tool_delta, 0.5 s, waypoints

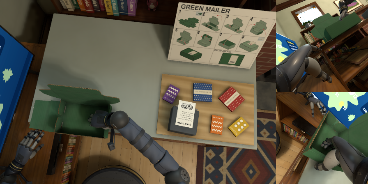R -166 1034 94, 6 100 0, -99 5 15, 69, tips 15 5 124, 21 88 126, 4 89 125, -12 89 122, -27 90 109. L -485 1115 27, 44 56 70, -29 83 -48, 96, tips 16 12 123, 21 -106 124, 4 -106 125, -13 -107 122, -28 -105 102. Base. Camera 1214, 0 97 24, 100 0 0

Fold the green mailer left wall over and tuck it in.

R501498513504501500504t500500500i501498500m500509501r500499500l500501500 L485462495488500500500t500500500i500500499m500500500r500500500l500500501
